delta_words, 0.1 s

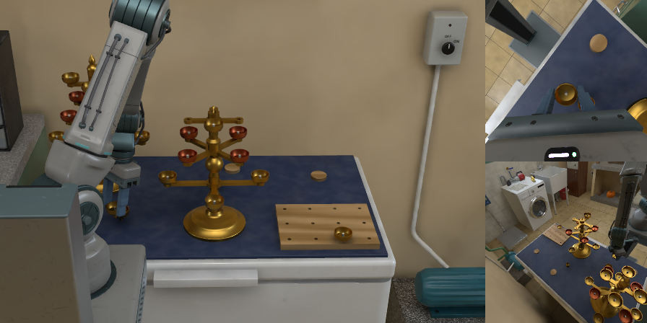R -294 924 1426, -14 98 -15, -72 0 70, 43. Base. Camera 1019, 1 49 87, 100 -1 0

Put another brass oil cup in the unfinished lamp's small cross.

R right 8 up 53 away 4 tipaway 0 close 10 B500500500
